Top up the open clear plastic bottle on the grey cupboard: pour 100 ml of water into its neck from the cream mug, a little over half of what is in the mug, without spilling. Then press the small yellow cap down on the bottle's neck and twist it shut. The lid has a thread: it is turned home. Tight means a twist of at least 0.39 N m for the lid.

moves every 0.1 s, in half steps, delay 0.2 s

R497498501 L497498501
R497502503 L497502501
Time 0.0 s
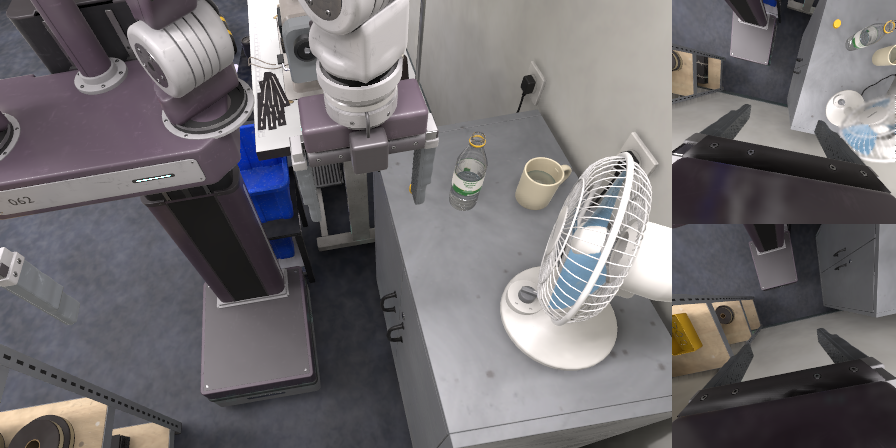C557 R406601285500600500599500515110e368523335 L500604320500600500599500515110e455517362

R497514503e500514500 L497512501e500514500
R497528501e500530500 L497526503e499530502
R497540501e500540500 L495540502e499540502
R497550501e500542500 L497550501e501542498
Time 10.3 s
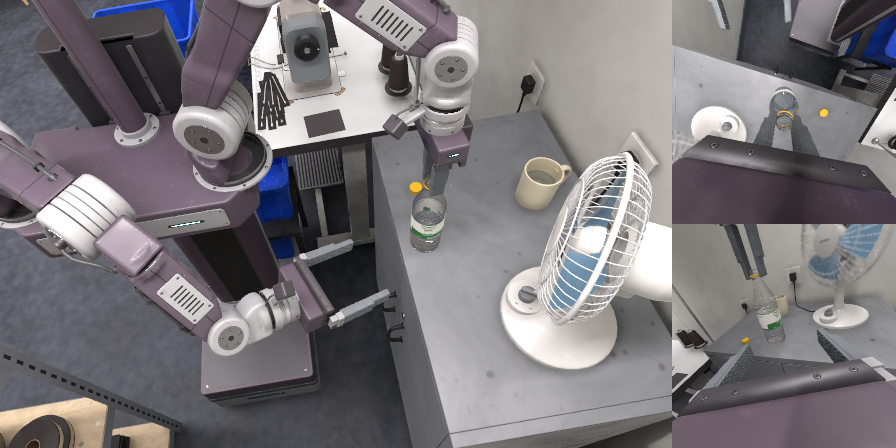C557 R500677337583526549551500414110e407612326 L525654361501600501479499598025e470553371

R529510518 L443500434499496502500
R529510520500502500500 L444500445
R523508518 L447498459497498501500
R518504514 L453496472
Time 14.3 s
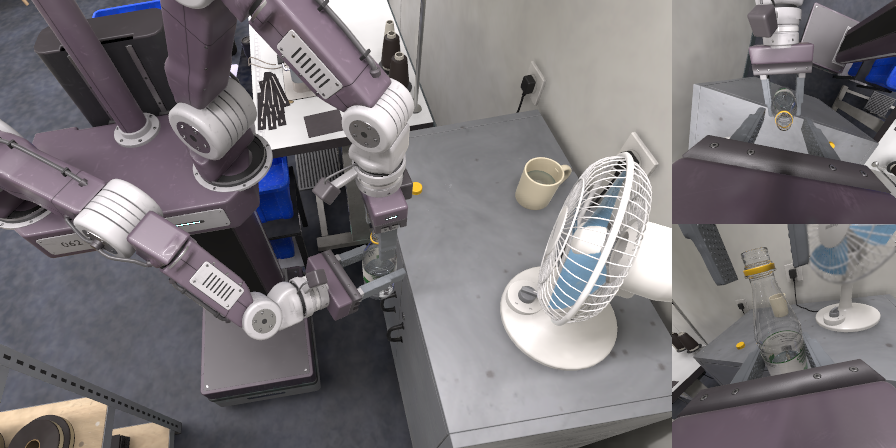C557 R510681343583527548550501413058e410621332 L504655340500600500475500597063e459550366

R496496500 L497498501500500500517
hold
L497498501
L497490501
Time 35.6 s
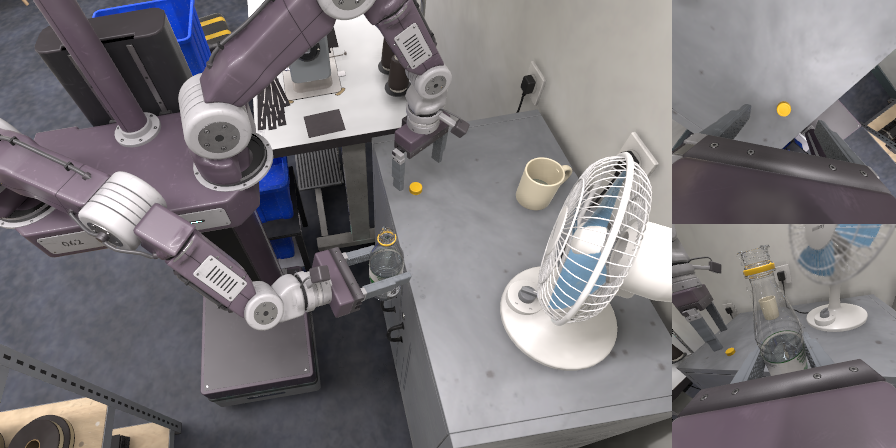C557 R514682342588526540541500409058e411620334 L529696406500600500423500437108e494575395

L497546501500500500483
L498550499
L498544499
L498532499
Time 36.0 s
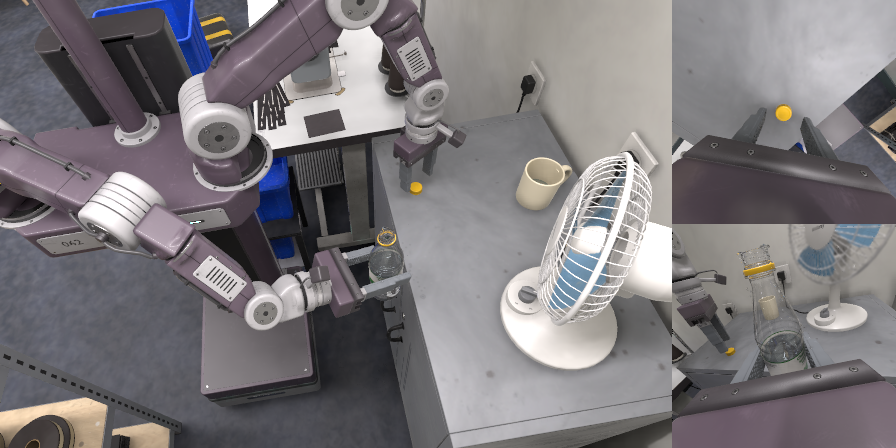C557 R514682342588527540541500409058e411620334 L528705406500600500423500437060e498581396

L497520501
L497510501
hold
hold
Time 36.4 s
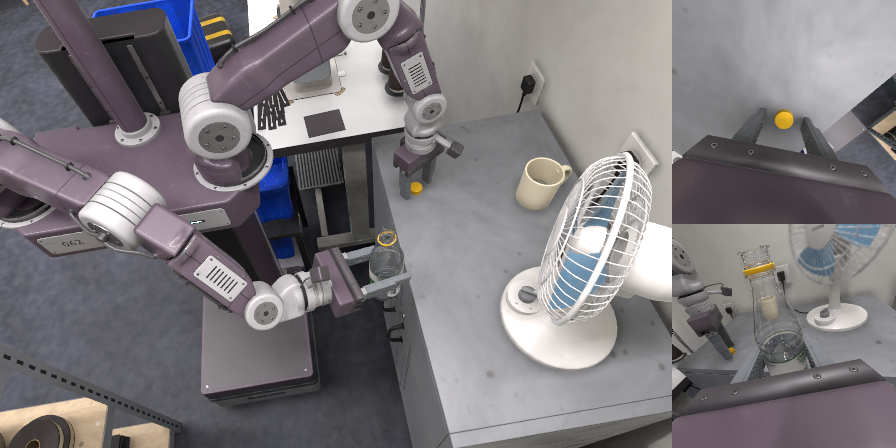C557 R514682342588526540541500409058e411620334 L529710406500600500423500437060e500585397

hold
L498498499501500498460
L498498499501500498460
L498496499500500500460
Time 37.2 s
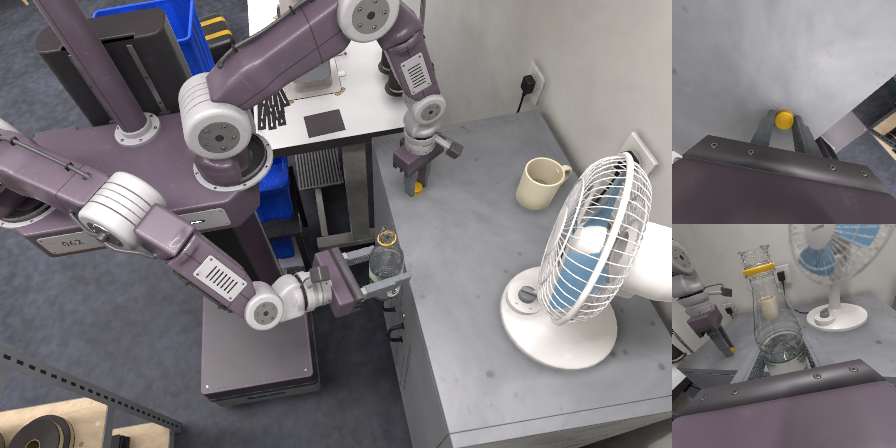C557 R514682342588526540541500409058e411620334 L528710406500600500423501437030e500585397

L498476499
L496454494
L492430482
L489418468
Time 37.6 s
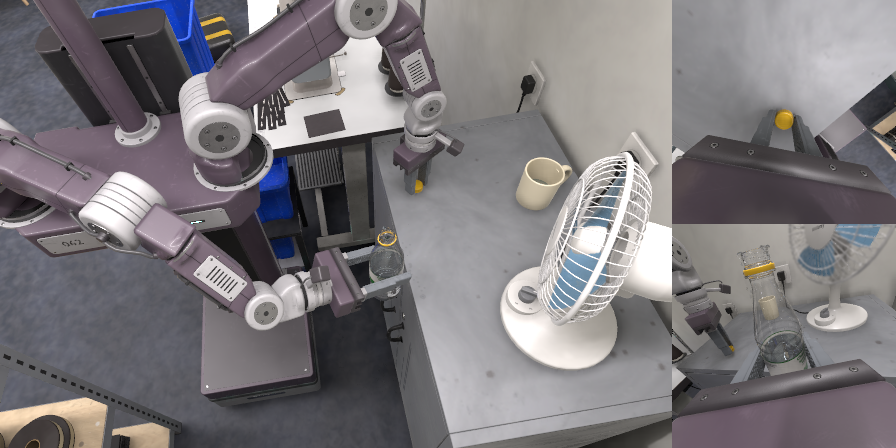C557 R514682342588526540541500409058e411620334 L528705406501600500423501437030e498581396

L486418455
L483416441
L481410430
L478406420
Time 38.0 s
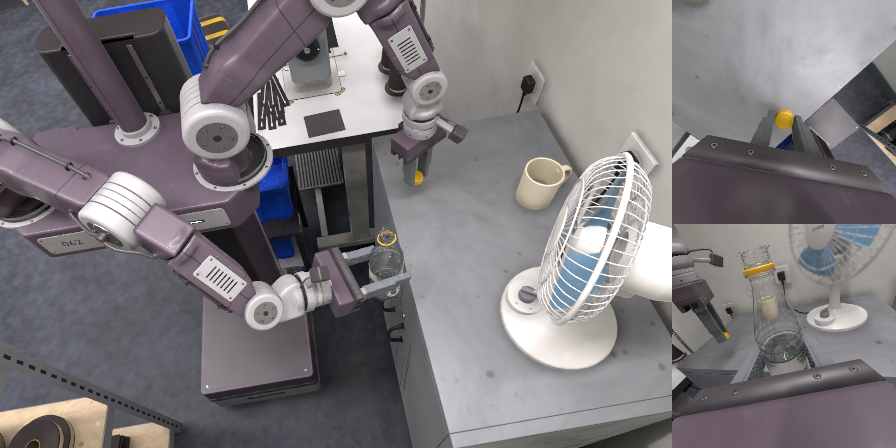C557 R514682342588526540541500409058e411620334 L526688397501600501423501437030e489567388

R496496500 L476404415497498501500
L474404410
L473408407
L471412406
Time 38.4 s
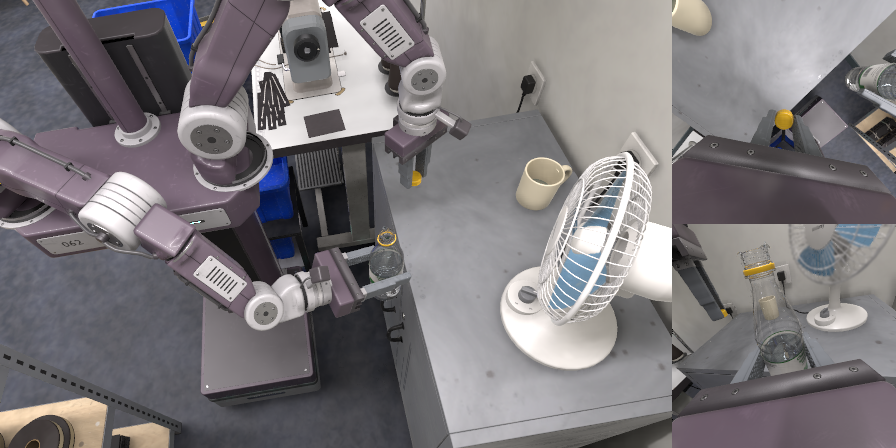C557 R513682342588526540541500409058e411620334 L522668379501600501423502436030e474555378

L468416403499498502500
L463424399
L457436392497498503500
L456456396
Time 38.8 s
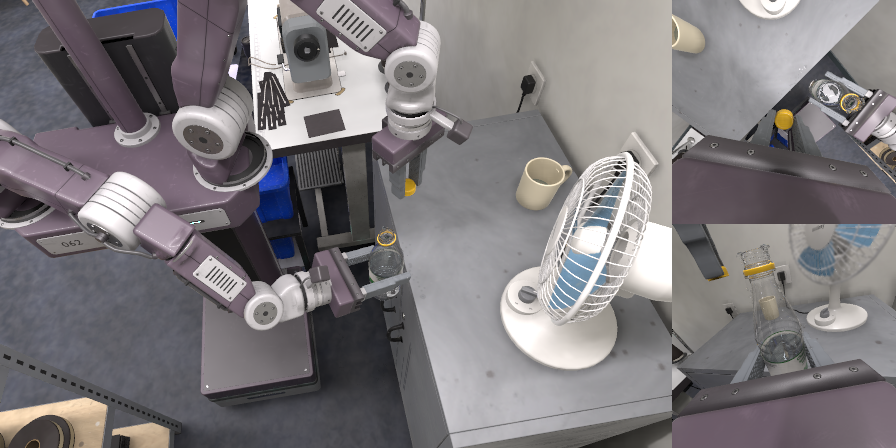C557 R514682342588526540541500409058e411620334 L515650359501600502424502436030e461549372

L457480409497498501500
L468502435
L483518467
R497496501 L492520488
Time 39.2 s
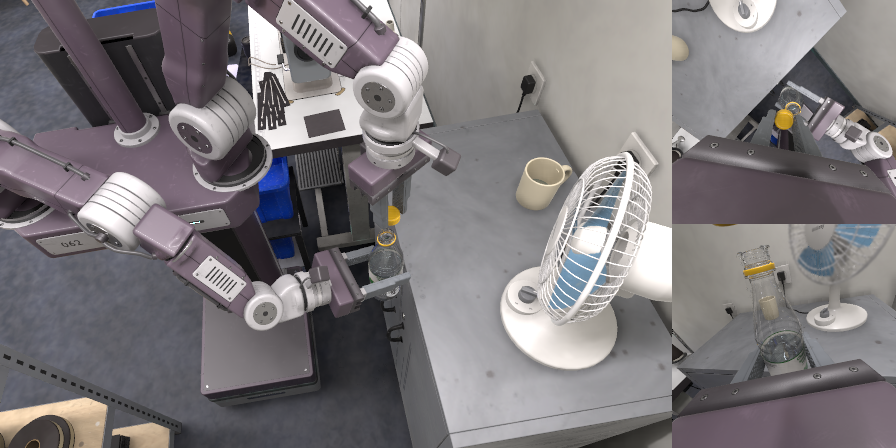C557 R513682342588526540541500409058e411620334 L507645340501600501424502435030e456548368

L496510499
hold
hold
hold
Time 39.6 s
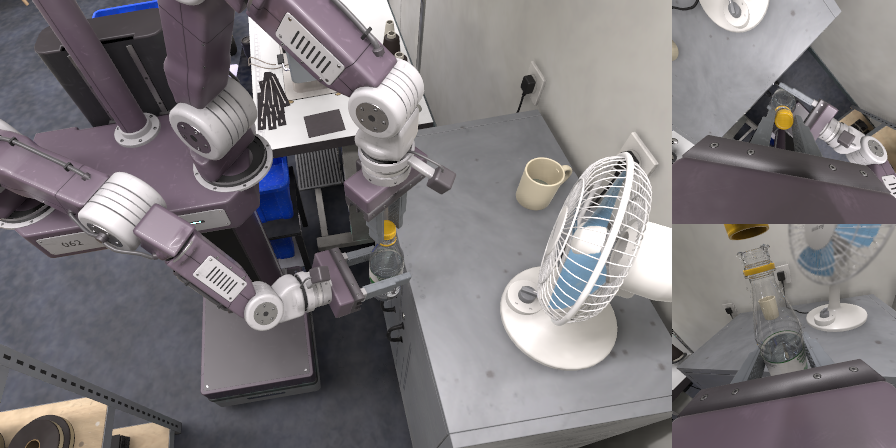C557 R514682342588527540541500409058e411620334 L507648339500600500424500435030e458549367

hold
hold
L499500502
hold
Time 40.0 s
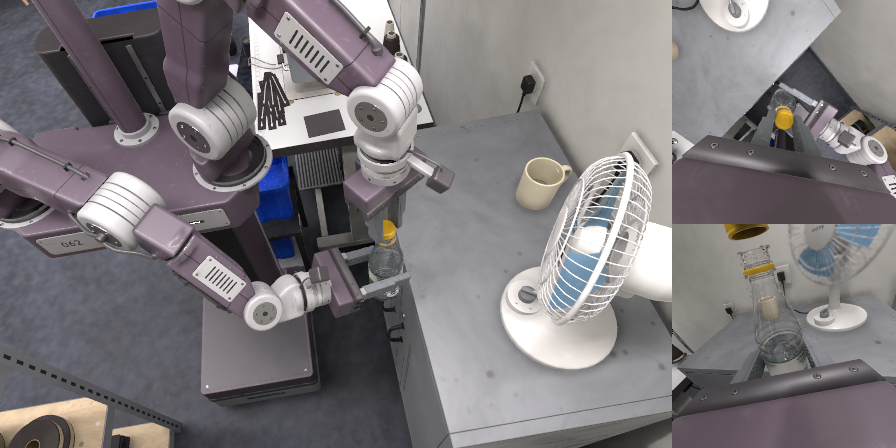C557 R513682342588526540541500409058e411620334 L507648339500600500424501435030e457549367

hold
hold
L497500503
L497504503499500502500
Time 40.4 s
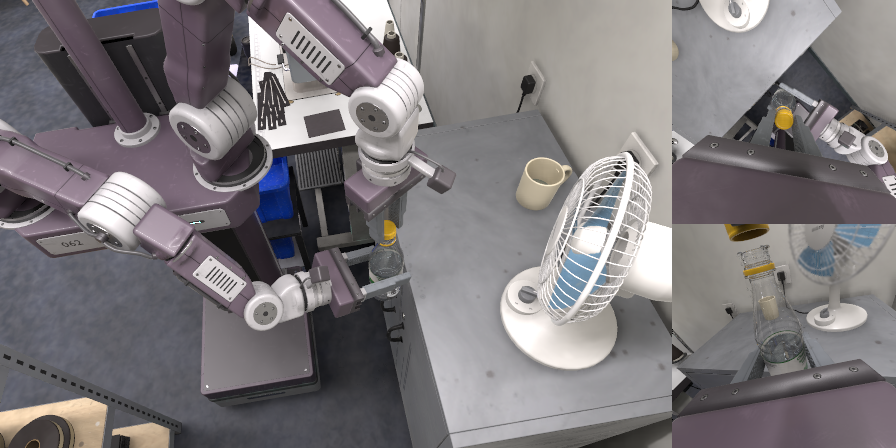C557 R513682342588526540541500409058e411620334 L507648339500600500424501435030e458549367

L499508504
L499510504
L497510503
L496510500
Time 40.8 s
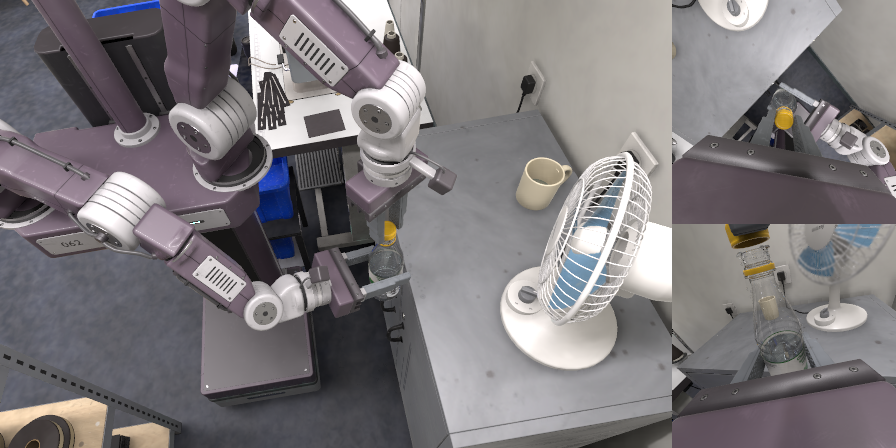C557 R513682342588526540541500409058e411620334 L507650339499600500424500435030e459549366

L496510500
L497510501
L497508501
L497506501
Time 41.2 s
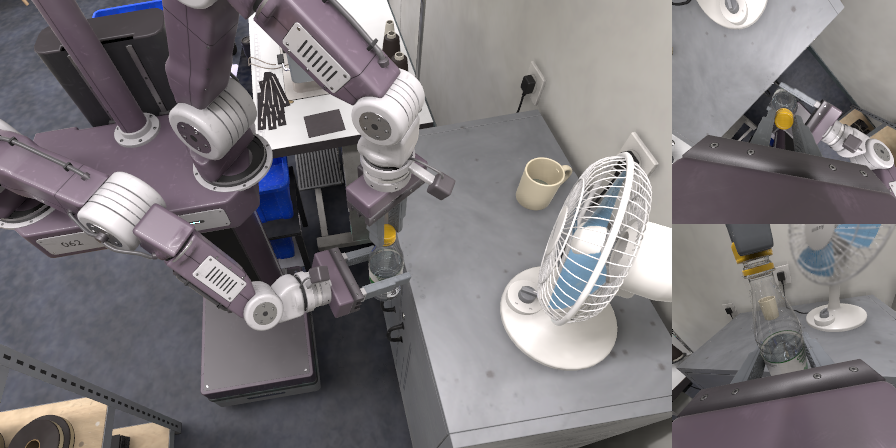C557 R513682342588527540541500409058e411620334 L507652339500600500424500435030e460550366

R497496501500500500500 L497496501
hold
hold
hold
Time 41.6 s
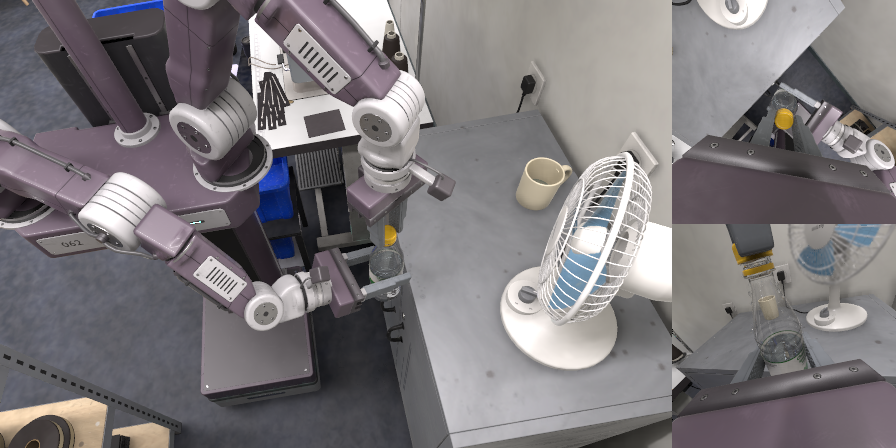C557 R514682342588527540541500409058e411620334 L507653339500600500424500435030e460550366

hold
hold
L497498501500512500500
L496500500500540500500
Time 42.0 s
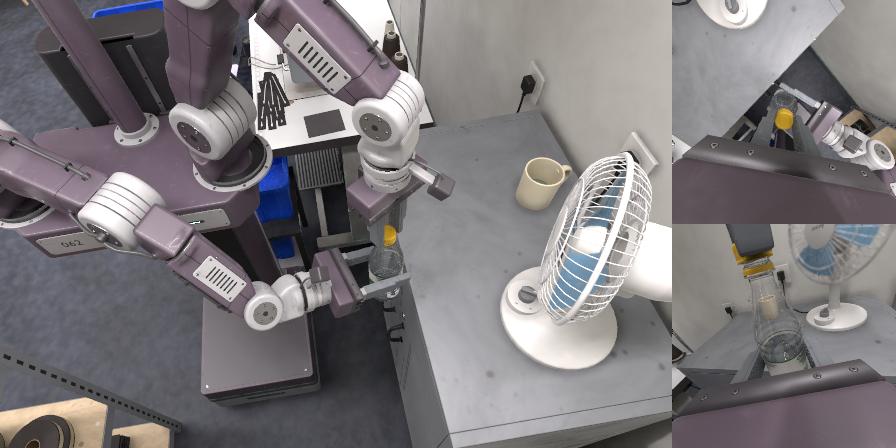C557 R513683342588527540541500409058e411620334 L507653339500600500424500435030e460550366

L496502500500570500500
L497502501500594500500
L497500501500606500500
L497500501500610500500
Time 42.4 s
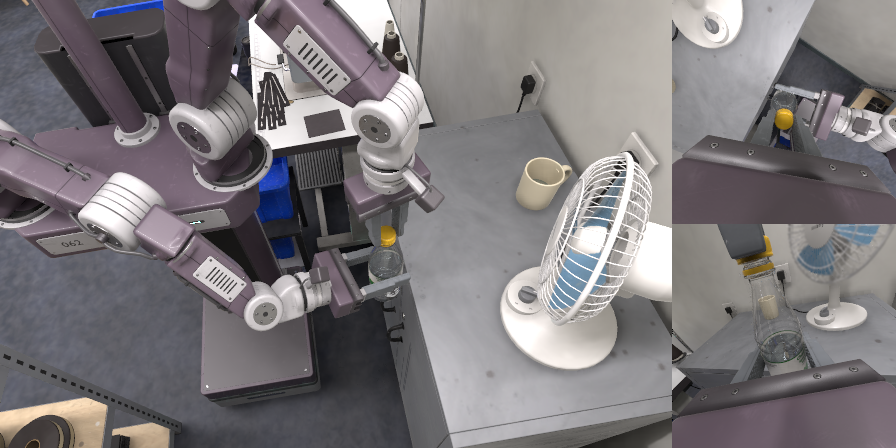C557 R513683342588527540541501409058e411620334 L507653339500600500403500476030e460550365

L497500503500612500500
L497502503499614502500
L497500503500612500500
L496500500500612500500
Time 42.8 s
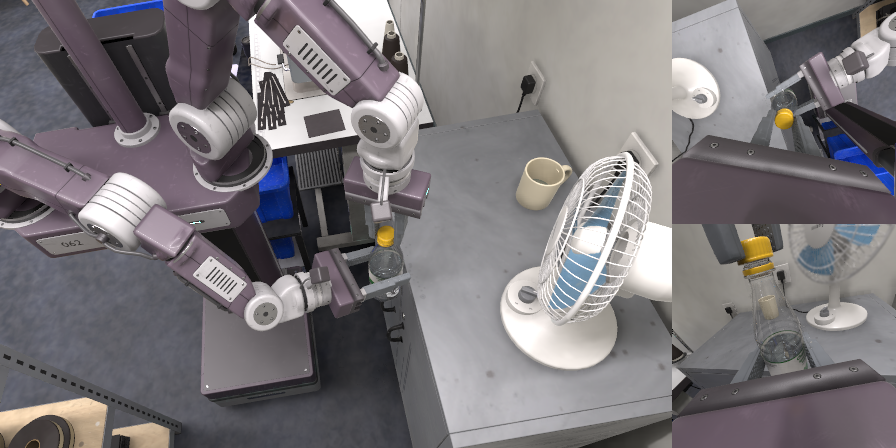C557 R513683342588527540541501409058e411620334 L507653339500600500417500555030e460550366

L496500500500614500500
L496500500502614501500
L497500503502612501500
L497502503500612500500
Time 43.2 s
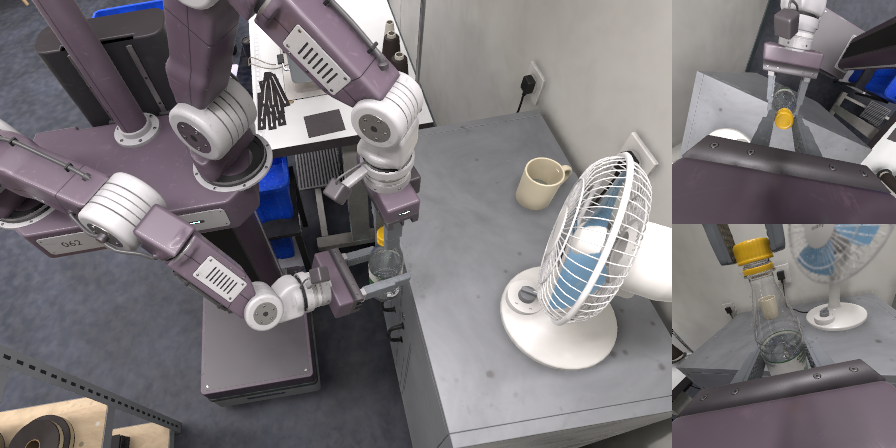C557 R513683342588527540541500409058e411620334 L507653339500600500475500597030e460550366

L497502503500612500500
L497500503502612501500
L497500503502614501500
L495500502501614498500
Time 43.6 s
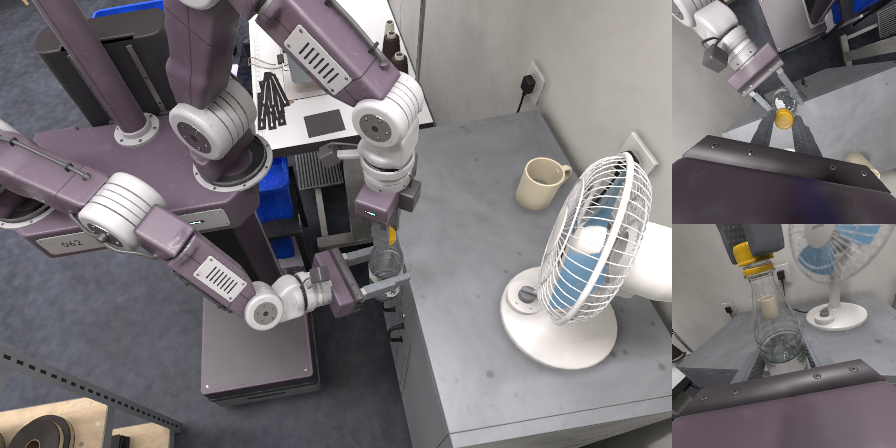C557 R513683342588527540541500409058e411620334 L507653339499600499563501578030e460550366

L495500502501610498500
L497502501503602499500
R496496500 L497502501502592501500
L497500501500580500500
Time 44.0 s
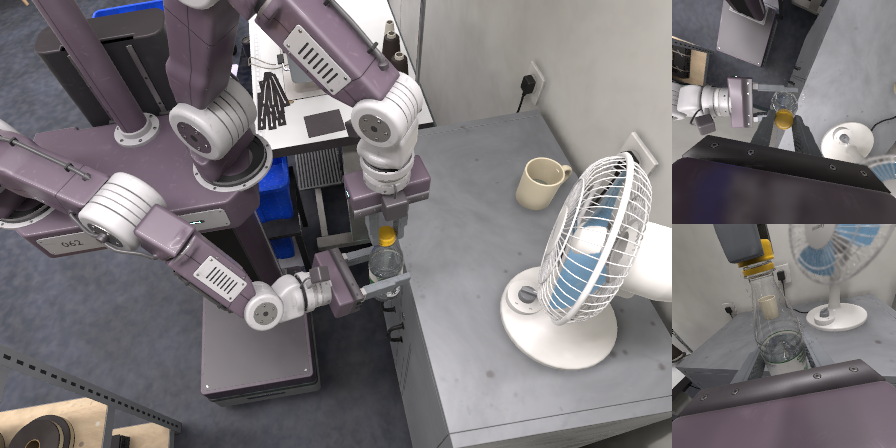C557 R513683342588527539541500409058e411620334 L507654339500600500600501509030e460550366

L497500503501566498500
L497500503501554498500
L497500503501544498500
L499500502500536500500
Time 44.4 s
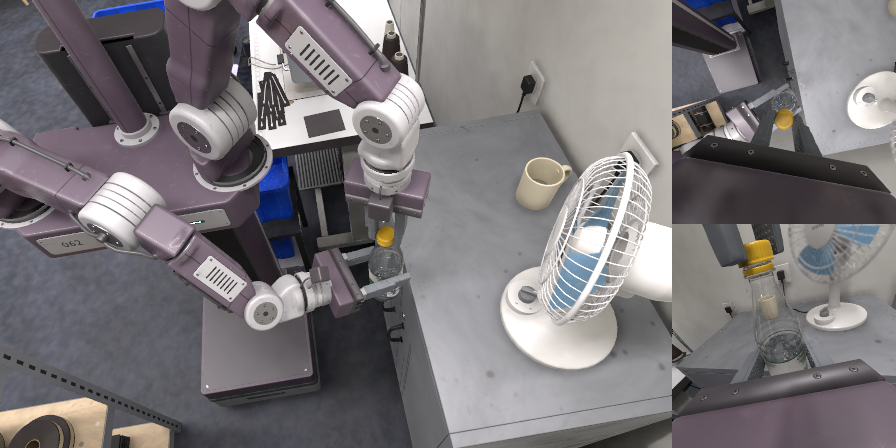C557 R513683342588527539541500409058e411620334 L507654339499600500591501459030e460550365

L499502502500530500500
L499502504501526498500
L497500503501522498500
L495500502501516498500
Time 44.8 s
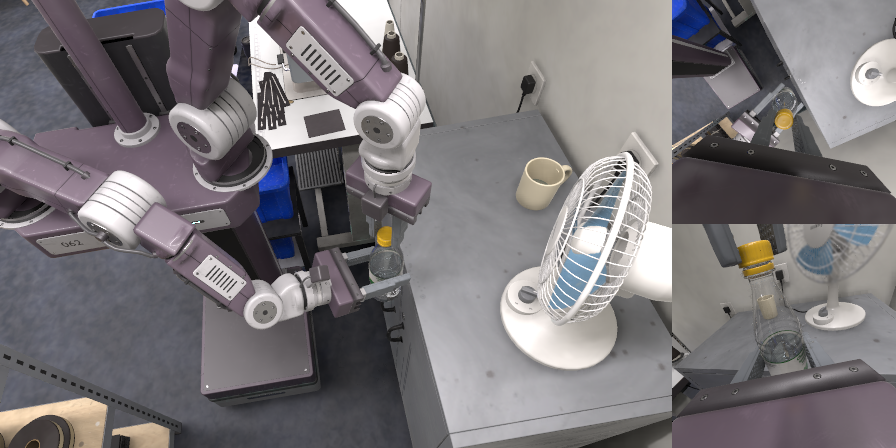C557 R514683342588527538540500408058e412620334 L507654339499600500580500440030e461550365

L496500500500512500500
L497500501500510500500
L497500501500508500500
R497496501501498498504 L497500501500508500500
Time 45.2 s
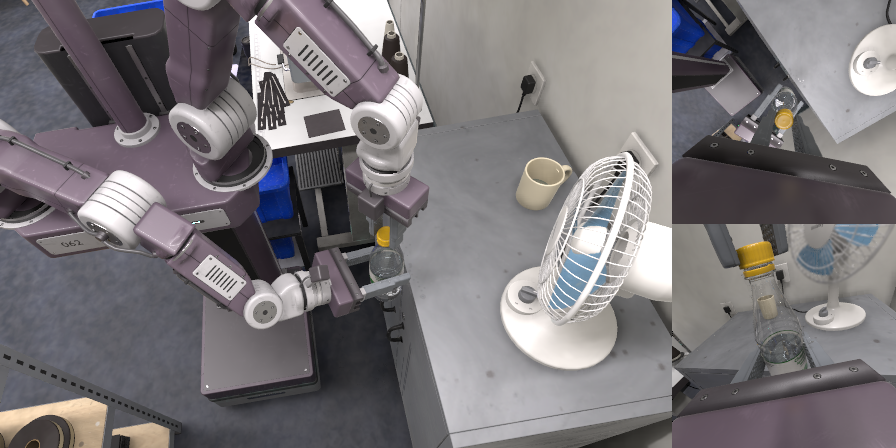C557 R513683342588527539540500409057e412620334 L507654339500600500574500433030e460550365

L497500503500510500500
R495496502 L497502503500516500500
R495494502502498501500 L497500503500518500500
L497500501502514501500
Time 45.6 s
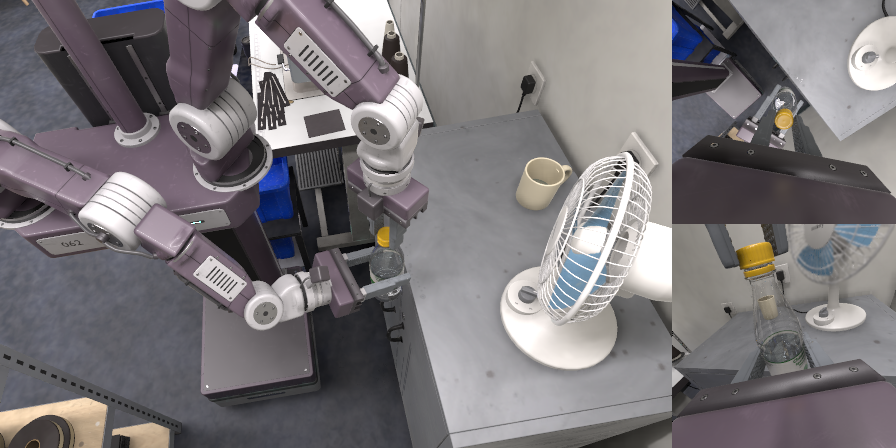C557 R513683342588527539540500409056e412620334 L507654339500600500569500427030e460550365

L497500501502510501500
L495502502500510500500
L495500502500510500500
L495500502500510500500
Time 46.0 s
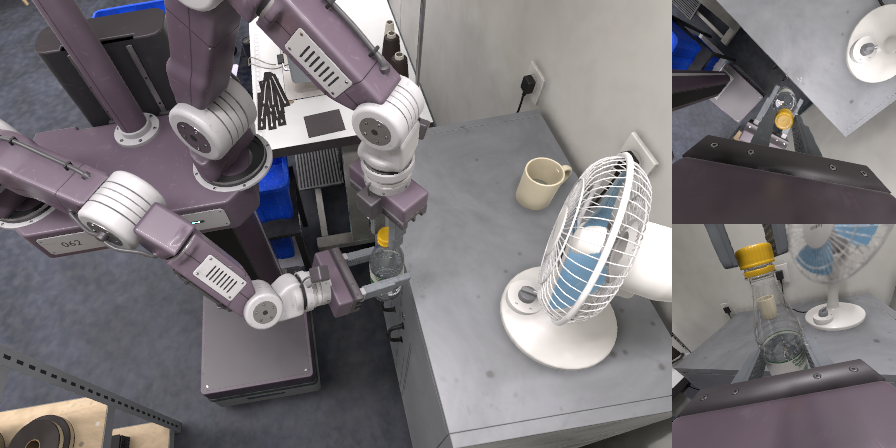C557 R514683342588527538540500408056e412620334 L507654339500600500564500423030e460550365

L497502503500510500500
L497502503502510501500
L497500503502510501500
R497498501500500500500 L497498501500498500500
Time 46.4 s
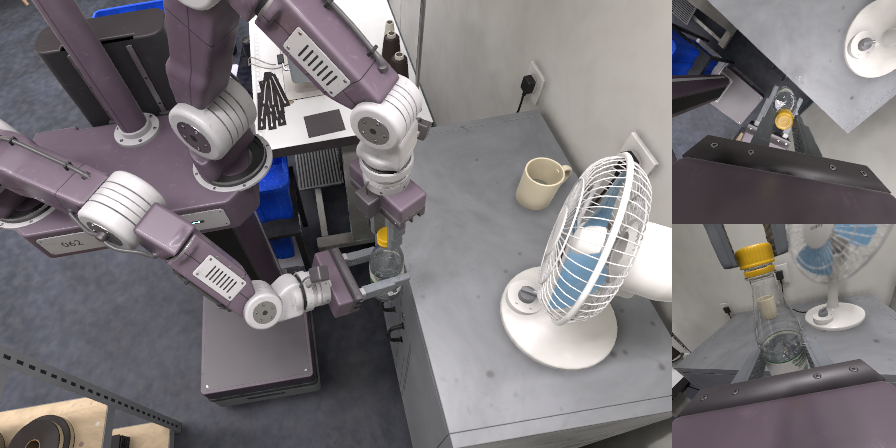C557 R513683342588527538540500408056e412620334 L507654339500600500560500420030e460550365

hold
hold
hold
hold
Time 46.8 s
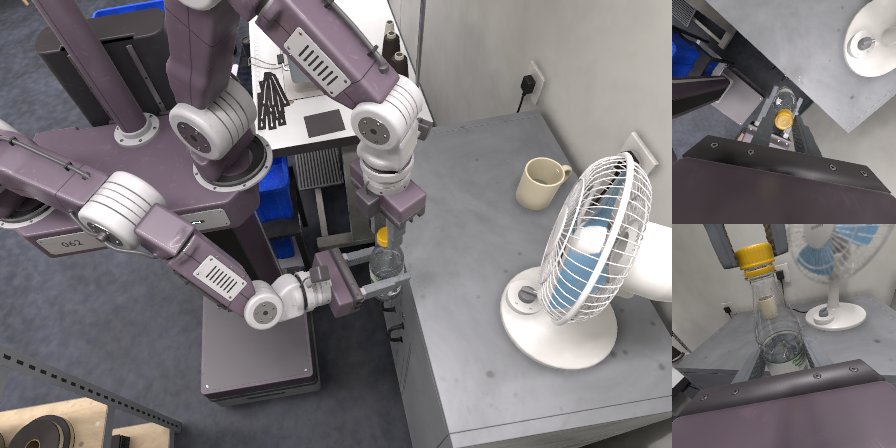C557 R513683342588527539540500408056e412620334 L507654339500600500560500420030e460550365

L497494501
L497492501
hold
hold
